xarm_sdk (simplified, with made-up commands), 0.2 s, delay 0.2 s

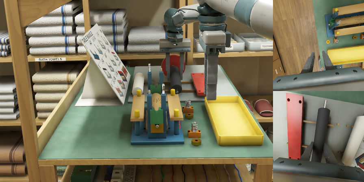R 648 -405 52, 1 -9 -100, 100 6 0, 43. L 552 232 189, 0 0 -100, 6 -100 0, 34. Base. Camera 639 1187 504, 11 -95 -31, -99 -10 -4
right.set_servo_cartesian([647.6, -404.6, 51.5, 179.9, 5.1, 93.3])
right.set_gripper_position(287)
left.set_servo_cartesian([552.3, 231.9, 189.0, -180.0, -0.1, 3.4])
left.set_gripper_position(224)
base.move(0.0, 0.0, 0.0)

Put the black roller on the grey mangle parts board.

right.set_servo_cartesian([647.7, -404.8, 49.3, 180.0, 5.1, 93.3])
right.set_gripper_position(413)
left.set_servo_cartesian([552.5, 231.8, 188.8, -180.0, -0.1, 3.4])
base.move(0.0, 0.1, 0.0)
